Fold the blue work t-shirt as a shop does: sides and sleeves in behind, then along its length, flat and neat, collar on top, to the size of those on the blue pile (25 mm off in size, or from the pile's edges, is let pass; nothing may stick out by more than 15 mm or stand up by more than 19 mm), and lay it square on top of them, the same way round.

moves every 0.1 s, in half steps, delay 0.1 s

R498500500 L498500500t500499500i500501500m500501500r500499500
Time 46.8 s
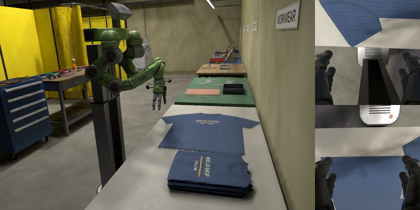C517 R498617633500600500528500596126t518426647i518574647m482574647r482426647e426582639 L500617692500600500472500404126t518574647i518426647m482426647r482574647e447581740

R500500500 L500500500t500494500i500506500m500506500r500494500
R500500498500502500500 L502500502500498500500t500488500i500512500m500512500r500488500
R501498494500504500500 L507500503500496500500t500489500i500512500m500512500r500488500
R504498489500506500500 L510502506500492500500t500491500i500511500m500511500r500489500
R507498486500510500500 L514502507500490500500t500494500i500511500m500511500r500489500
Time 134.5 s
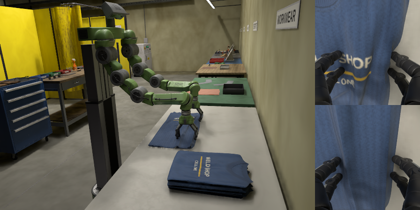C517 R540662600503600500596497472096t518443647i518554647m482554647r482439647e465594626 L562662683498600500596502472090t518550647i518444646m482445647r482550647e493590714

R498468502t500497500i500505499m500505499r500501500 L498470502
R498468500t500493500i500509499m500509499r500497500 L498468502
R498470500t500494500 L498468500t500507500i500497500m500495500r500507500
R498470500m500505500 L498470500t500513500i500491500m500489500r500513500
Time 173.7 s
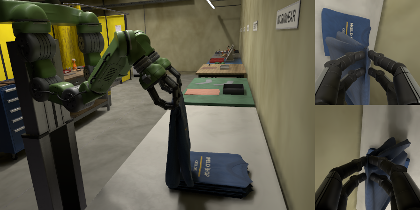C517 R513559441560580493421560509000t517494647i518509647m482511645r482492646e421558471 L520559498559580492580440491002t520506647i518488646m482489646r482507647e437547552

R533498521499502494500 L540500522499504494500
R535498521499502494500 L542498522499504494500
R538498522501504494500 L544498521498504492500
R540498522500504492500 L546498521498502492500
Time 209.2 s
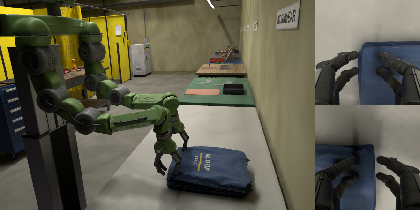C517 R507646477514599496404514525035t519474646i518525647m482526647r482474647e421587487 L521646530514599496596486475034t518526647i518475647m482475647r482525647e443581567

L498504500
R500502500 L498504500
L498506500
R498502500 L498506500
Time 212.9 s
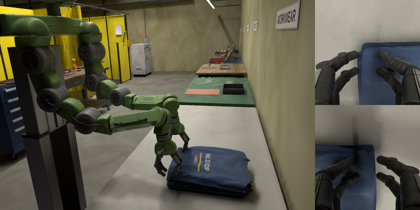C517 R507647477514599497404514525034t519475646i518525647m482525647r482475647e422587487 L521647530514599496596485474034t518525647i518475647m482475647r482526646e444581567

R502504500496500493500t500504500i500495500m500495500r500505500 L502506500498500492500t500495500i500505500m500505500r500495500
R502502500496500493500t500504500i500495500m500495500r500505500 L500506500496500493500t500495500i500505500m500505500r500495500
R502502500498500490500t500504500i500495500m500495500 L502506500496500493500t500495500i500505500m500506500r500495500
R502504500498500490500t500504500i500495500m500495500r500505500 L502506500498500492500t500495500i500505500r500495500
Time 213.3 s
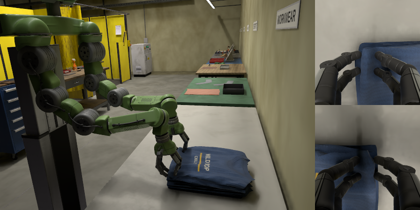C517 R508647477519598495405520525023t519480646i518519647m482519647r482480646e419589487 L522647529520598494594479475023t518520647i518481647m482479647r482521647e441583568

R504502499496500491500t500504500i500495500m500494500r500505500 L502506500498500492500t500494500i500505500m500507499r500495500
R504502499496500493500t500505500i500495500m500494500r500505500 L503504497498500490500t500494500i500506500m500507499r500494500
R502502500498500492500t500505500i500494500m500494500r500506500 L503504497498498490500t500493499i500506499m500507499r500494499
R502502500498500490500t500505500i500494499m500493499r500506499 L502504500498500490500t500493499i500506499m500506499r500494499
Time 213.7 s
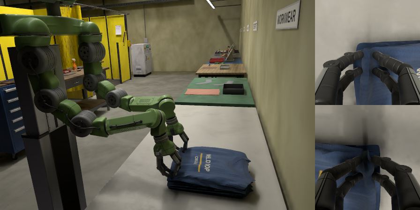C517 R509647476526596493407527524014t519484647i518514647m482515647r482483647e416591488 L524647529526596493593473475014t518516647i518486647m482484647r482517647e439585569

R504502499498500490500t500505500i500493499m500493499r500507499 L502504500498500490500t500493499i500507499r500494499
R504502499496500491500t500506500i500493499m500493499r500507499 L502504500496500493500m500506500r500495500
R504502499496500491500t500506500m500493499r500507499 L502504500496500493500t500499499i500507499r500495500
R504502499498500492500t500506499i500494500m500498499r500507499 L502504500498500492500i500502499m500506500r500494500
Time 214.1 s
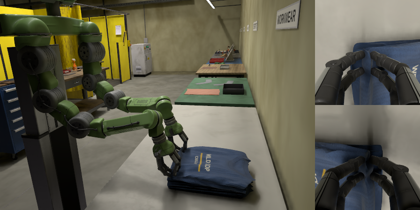C517 R510647476532594491409534524005t519489647i518510647m482512648r482486648e413593488 L524647529533594491591466476007t518511647i518488648m482487647r482513647e436587571

R504502499499500496500t500507499i500494500m500498499r500508499 L502504500m500508499r500493499
Rt500502499i500498499r500508499 L502504500500500498500m500508499r500492499
R500504500r500508499 Lt500493497i500512495m500512494r500488494
Rt500506497i500493497m500494498r500507497 Lt500484493i500525488m500525486r500475487
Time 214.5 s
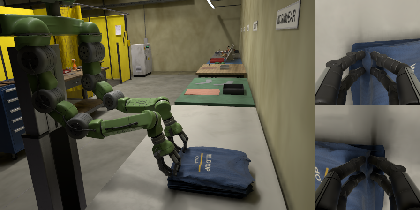C517 R511647476536593490410537523002t519491648i518509648m482512648r482488648e412593489 L525647529536593490590463476008t518512647i518488647m482489649r482512648e434588571

Rt500516493i500479491m500480491r500520490 Lt500476487i500536478m500536476r500464477
R498504500500500500500t500524487i500467481m500468482r500532480 Lt500476487i500535478m500536476r500464477
Rt500529483i500462475m500464477r500537475
Rr500536476
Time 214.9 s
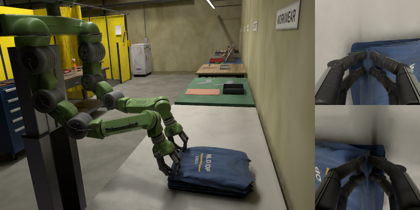C517 R511647476536593490410538523001t519491648i518508647m482509647r482490647e412593489 L525647529536593490589462476001t518510646i518492646m482491647r482510647e434588571

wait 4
R498504500
R500504500 L500504500
R502502500 L502500500502500500500
R502498500 L504498501
R503494497500500500500 L506496501
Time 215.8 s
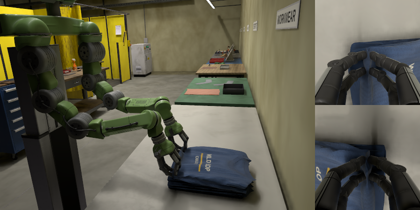C517 R511646476536593490410538523000t518491648i518508647m482509646r482491647e412593489 L525647528537592490589462476001t518510646i518492646m482491647r482510647e434587571

R507492496 L506492499
R510488498 L508488498m500535477
R512484497 L510484498
R512480497500500498500 L512480497500498498500
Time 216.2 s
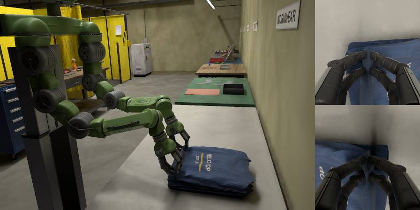C517 R513645475536593490410538523000t518491648i518508647m482509646r482491647e413593488 L527645528536593490589462476001t518509646i518492646m482491647r482510647e436587570

R514476497 L514476497
R514474497500500498500 L514474497500500498500
R513472495 L516472497
R513472495500500498500 L515470495500500498500
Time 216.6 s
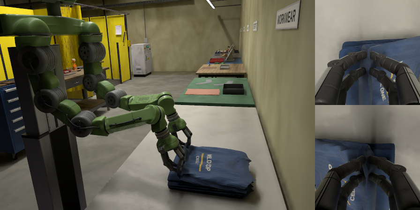C517 R516640475537592490411539523000t518491648i518508647m482509646r482491647e416591488 L530640527538592490589461477001t518509646i518492646m482491647r482510647e438585570

R517468494 L517468494
R517466494500500498500 L515468495500500498500
R518464496500500498500 L518466496
R520464496499500496500 L519462494500500498500
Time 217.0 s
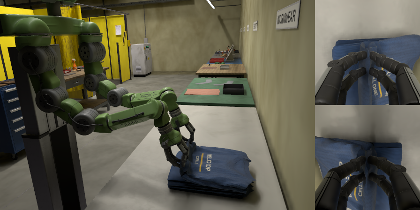C517 R520633473538592490411540523000t518491648i518508647m482509646r482491647e420588487 L534634526539592490589460477001t518509646i518492646m482491647r482510647e441583568

R519462494 L521460493499502496500
R521460493 L521460493
R523458493500500498500 L523460493500500498500
R525456492499500496500 L525456492499500496500
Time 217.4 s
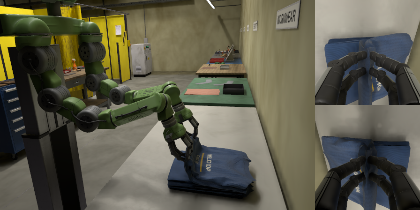C517 R525626472540591489412541523000t518491648i518508647m482509646r482491647e424585487 L539626525540591489588459476001t518509646i518492646m482491647r482510647e445579566

R525456492 L525456492
R525454492499502496500 L523456493500500498500
R523452493 L525452492499500496500
R519452494499500496500 L521452493499500496500
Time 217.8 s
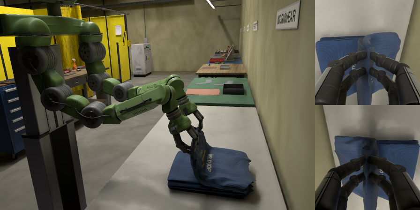C517 R531617470542590489413543524000t518491648i518508647m482509646r482491647e430580486 L545617523542590489587457477001t518510646i518492646m482491647r482510647e450575564

R517450494 L517450494499500496500
R511450495499500496500 L514450497499500496500
R509448496 L510450498499500496500
R504450499499500496500m500467479 L504450499499502496500
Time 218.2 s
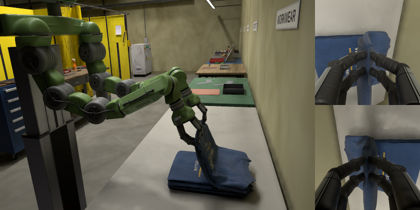C517 R535606469544589488414545523000t518491648i518508647m482509646r482491647e434576485 L549607522544589488586454477001t518510646i518492646m482491647r482510647e454570562

R498448500497500497500 L500448498499502496500
R494448501499502496500 L496448501499500496500
R494448501499502496500 L494446501499500496500
R492448502499502496500 L494448499499502496500
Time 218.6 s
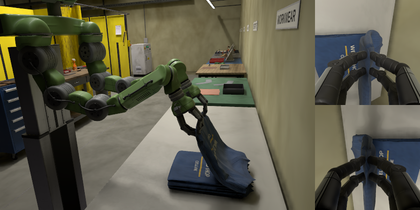C517 R535596469546588487415548524000t518491648i518508647m482509646r482491647e436572485 L550596521547588488584452477001t518510646i518492646m482491647r482510647e455567562

R490448502499500496500 L494448499499502496500
R490448500499500496500 L492448502499500496500
R490450500499502496500 L492450502499500496500
R490452502499502496500 L492452502499502496500
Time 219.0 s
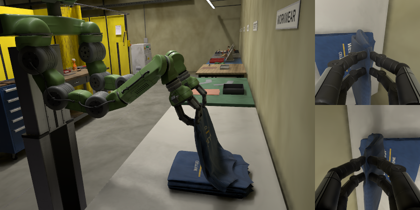C517 R534585469548586486417550524000t518491648i518508647m482508646r482491647e436569485 L549585521549586487583449476001t518510646i518492646m482491647r482510647e455564561

R490456502497500497500 L490456502499502496500
R488458503497500497500 L488460503
R486462503499500496500 L488460503499500496500
R484462503 L486462503497500497500
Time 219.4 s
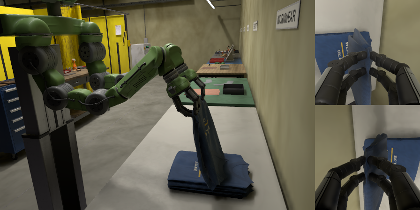C517 R532576469551585485418553523000t518491648i518508647m482508646r482491647e436567485 L547576522551585486582447476001t518510646i518492646m482491647r482510647e455561561

R482466504500502498500 L482466504497502497500
R479468507499502496500 L480468504
R477470507 L479470507499500496500
R477472505499500496500 L479472505
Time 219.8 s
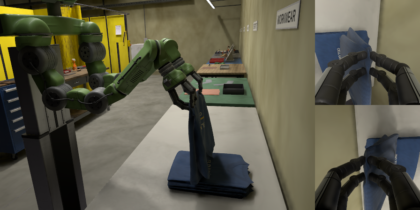C517 R529569470553584484420555524000t518491648i518508647m482508646r482491647e436565486 L544570522553584484580445476001t518510646i518492646m482491647r482510647e453559562

R479474505 L479474505500500498500
R479476507500500498500 L479476505500500498500
R481478506500500498500 L481478506
R481482506 L481482506500500498500
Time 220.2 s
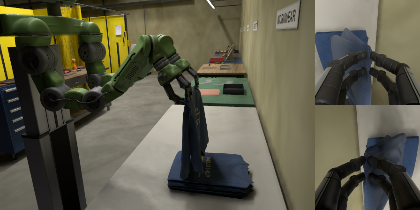C517 R525564471554582484421557524000t518491648i518508647m482508646r482491647e434564486 L540564523554582484579443477001t518510646i518492646m482491647r482510647e451558562

R482482504498500498500 L483482506
R484486503 L484486503500502498500
R487486505500500498500 L486488503
R488490503 L488490503500500498500
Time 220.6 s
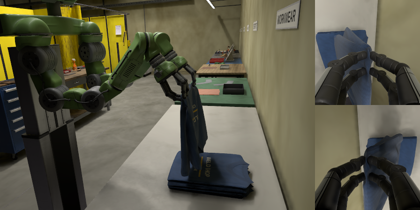C517 R522561472555582483422558523000t518491648i518508647m482508646r482491647e432564487 L537561524555582483578442476001t518510646i518492646m482491647r482510647e449558563

R490492502 L491490504
R492494502 L493494504
R494496501 L494496501
hold
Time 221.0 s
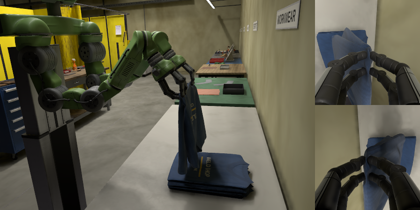C517 R520560473556581483422558523000t518491648i518508647m482508646r482491647e431564487 L536560524556581483578442477001t518510646i518492646m482491647r482510647e448558563

R496498501
hold
hold
hold
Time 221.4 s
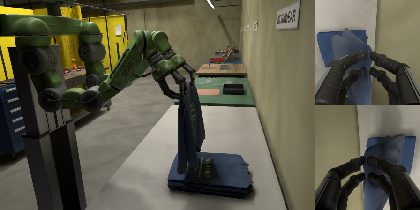C517 R520560473555582483422558523000t518491648i518508647m482508646r482491647e431564487 L536560524556581483578442477001t518510646i518492646m482492646r482510647e448558563

hold
hold
L497496503
hold
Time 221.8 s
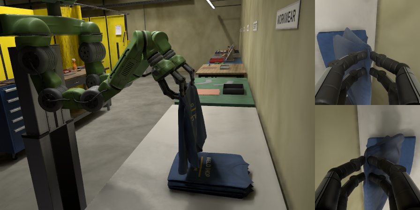C517 R520560473555582483422558523000t518491648i518508647m482508646r482491647e431564487 L536560524556581483578442477001t518510646i518492646m482492646r482510647e448558563

L496498501
hold
hold
hold
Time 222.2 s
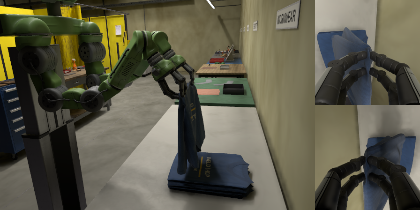C517 R520560473555582483422558523000t518491648i518508647m482508646r482491647e431564487 L536560524556581483578442477001t518510646i518492646m482492646r482510647e448558563

hold
hold
hold
hold
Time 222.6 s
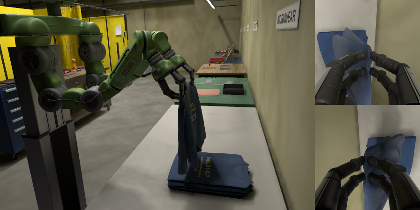C517 R520560473555582483422558523000t518491648i518508647m482508646r482491647e431564487 L536560524556581483578442477001t518510646i518492646m482492646r482510647e448558563

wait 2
B500501500
B499505500
B499511500
B498518500
B497525501
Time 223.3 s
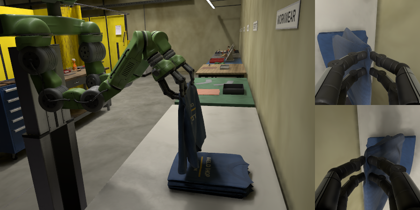C517 R520560474555582484422558524000t518491648i518508647m482508646r482491647e432564489 L536560525556581483578442476001t518510646i518492646m482492646r482510647e449558565

B496532501
B495538502
B494543501
B494547502
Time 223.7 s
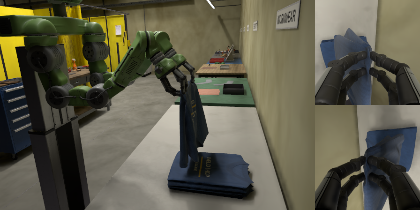C517 R523560487556582484422558523000t518491648i518508647m482508646r482491647e434563502 L538560539556581483578442477001t518510646i518492646m482492646r482510647e451558578

B493552501
B493556502
B492560502
B492562502
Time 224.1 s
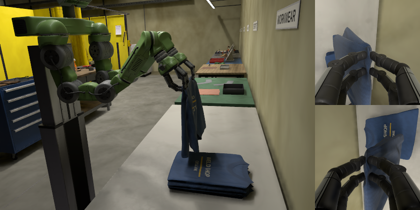C517 R527560509556582484422558523000t518491648i518508647m482508646r482491647e438564524 L542560561556581484578442477001t518510646i518492646m482492646r482510647e454558600

B492565502
B492566502
B491567502
B491567502
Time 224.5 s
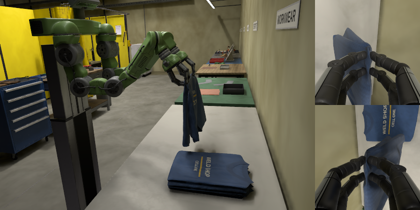C517 R532560538556582484422558522000t518491648i518508647m482508646r482491647e443564551 L547560590556581484578442478001t518510646i518492646m482492646r482510647e459558628

B491567502
R496498499500500498500 B491566502
B492564502
B492562502
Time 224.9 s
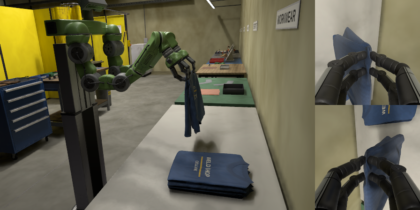C517 R537560567556581484422558522000t518491648i518508647m482508646r482491647e447564580 L551560619556581484578442478001t518510646i518492646m482492646r482510647e463558656

B492559502
R498498498 B493556502
B494551502
B494546502
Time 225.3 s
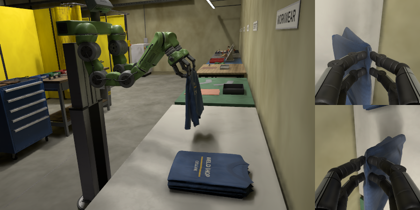C517 R541560593556581484422558521000t518491648i518508647m482508646r482491647e451564605 L555560646556581484578442479001t518510646i518492646m482492646r482510647e466558682

B494541501
B495536501
B496530501
B497523501
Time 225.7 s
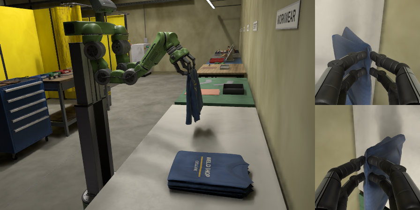C517 R544560612556581484422558521000t518491648i518508647m482508646r482491647e454564623 L558560664556581484579442479001t518510646i518492646m482492646r482510647e469558700

B498516500
B499510500
hold
hold
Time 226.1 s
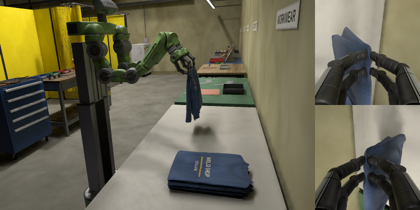C517 R545560620556581485422558521000t518491648i518508647m482508646r482491647e455564631 L559560672556581485579442479001t518510646i518492646m482492646r482510647e470558708

hold
hold
hold
hold
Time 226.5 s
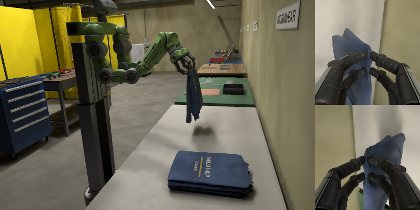C517 R545560619556581485422558521000t518491648i518508647m482508646r482491647e455564631 L559560671556581485579442479001t518510646i518492646m482492646r482510647e470558708

hold
hold
hold
hold
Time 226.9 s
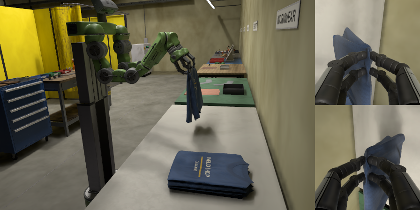C517 R545560620556581485422558521000t518491648i518508647m482508646r482491647e455564631 L559560672556581485579442479001t518510646i518492646m482492646r482510647e470558708

hold
hold
hold
hold
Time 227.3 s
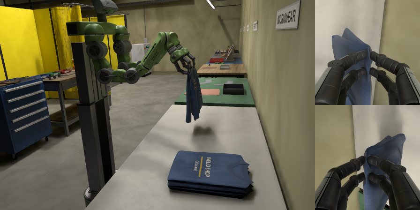C517 R545560619556581485422558521000t518491648i518508647m482508646r482491647e455564631 L559560671556581485579442479001t518510646i518492646m482492646r482510647e470558708

hold
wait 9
R494498499 L494498501
R492498500 L492498502
R485498499 L486498501
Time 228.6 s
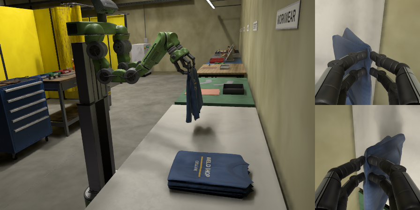C517 R545560619556581485422558521000t518491648i518508647m482508646r482491647e455564631 L558560672556581485579442479001t518510646i518492646m482492646r482510647e470558708

R480498500 L482498500
R473498500 L475498499
R469500501 L469498499
R465500499500502500500 L465500499
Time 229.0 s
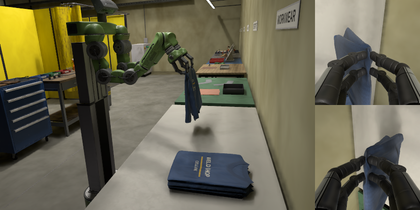C517 R541560619557581485422559521000t518491648i518508647m482508646r482491647e453565631 L555560672556581485578442479001t518510646i518492646m482492646r482510647e468559708

R461502498 L463500500
R455502500 L459502499500502500500
R453504500 L454504498
R451504499500502500500 L451506499
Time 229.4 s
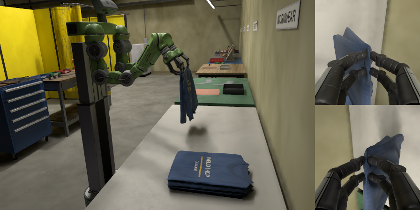C517 R532561619557581484422559521000t518491648i518508647m482508646r482491647e447568631 L547561671556581484578441478001t518510646i518492646m482492646r482510647e463561709

R449506499 L451506501
R447508499 L449508499500502500500
R445510500 L447510499
R445512500 L447512499
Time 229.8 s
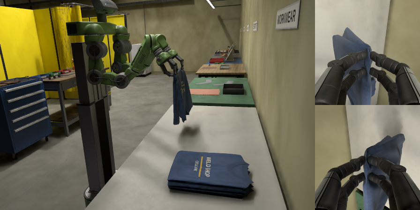C517 R522562619557581484422559522000t518491648i518508647m482508646r482491647e439571632 L537562671556581484578441478001t518510646i518492646m482492646r482510647e455564711

R445512500 L447512501
R447514499500502500500 L447514499
R447516501 L447514499
R449516501 L449516501
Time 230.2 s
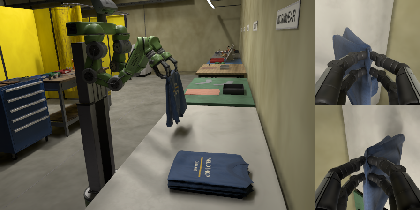C517 R511565618557580484423559523000t518491648i518507647m482508646r482491647e428575632 L526565671556581484578441478001t518510646i518492646m482492646r482510647e447568714

R451516501 L451518502
R453522500 L453522502
R455526502 L455526502
R460528503 L459526501
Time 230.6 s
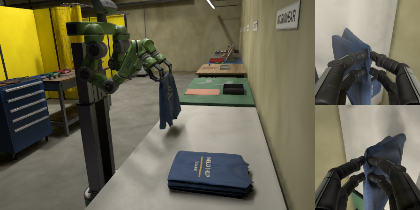C517 R501570619557580484423559523000t518491648i518507647m482508646r482491647e419579632 L516570671556581484578441478001t518510646i518492646m482492646r482510647e440571718

R462526502 L462528502
R466526501 L466526501
R469526501 L469526501
R474524502 L474522502
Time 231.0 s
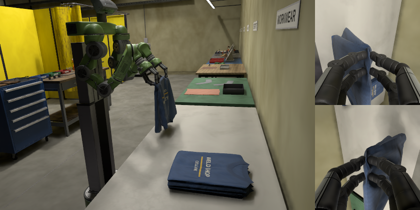C517 R493576619557581484423559523000t518491648i518507647m482508646r482491647e410584633 L508576671556581484578441478001t518510646i518492646m482492646r482510647e434575723

R476520501 L476520501
R480516502 L480516502
R484514501 L484512501
R490508502e490502500 L490510500e500520498
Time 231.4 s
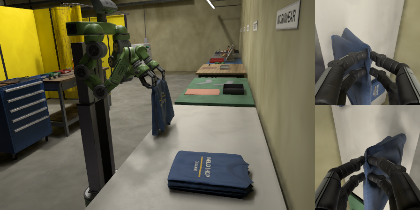C517 R489580619557581484423559523000t518491648i518508647m482508646r482491647e404587633 L504580671556581484578441478001t518510646i518492646m482492646r482510647e431578726

R494506501 L494506501
R498504500 L498504500
R502502500 L502502500
R506506499 L506506499
